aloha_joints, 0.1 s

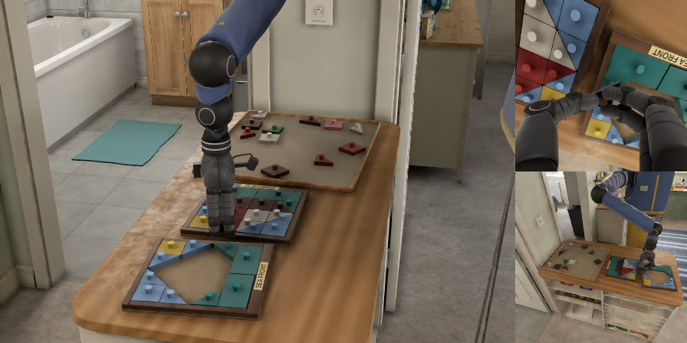R joints 92 17 -113 95 -68 0 62, 731 -10 62, -1 -1 -100, -27 96 0, 2, tips 0 -15 158, 15 10 159, -15 10 159. Torso joints 836. Base. Camera 439 1244 777, 15 -90 -42, -99 -16 -2
[1.598, 0.299, -1.980, 1.654, -1.188, 0.000, 1.076, 0.01, 0.000, -0.015, 0.158, 0.015, 0.010, 0.159, -0.015, 0.010, 0.159, 0.836, 0.000, 0.000, 0.000]

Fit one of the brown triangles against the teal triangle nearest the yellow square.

[1.584, 0.263, -1.967, 1.629, -1.182, -0.010, 1.080, 0.00, 0.000, -0.014, 0.157, 0.015, 0.009, 0.160, -0.015, 0.009, 0.159, 0.836, 0.000, 0.000, 0.000]
